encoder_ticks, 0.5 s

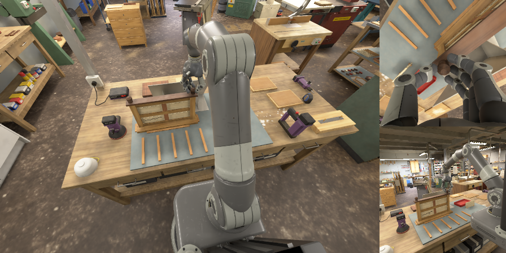R joints -1 33 -2 77 -22 83 -72, 686 -11 300, 0 0 -100, 69 72 0, 27, tips 0 -24 176, 30 18 177, 0 26 179, -30 17 177. Torso joints 866. Base. Head -11 53. Camera 12 142 846, 59 -11 -80, -19 -98 0
2042,2423,2023,2926,1792,2990,1229,27,0,-24,176,30,18,177,0,26,179,-30,17,177,866,0,0,2048,1924,2654

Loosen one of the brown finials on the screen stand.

2126,2429,2154,2921,1714,2993,596,12,0,-15,173,30,18,177,0,19,177,-30,16,177,866,0,0,2048,1925,2654
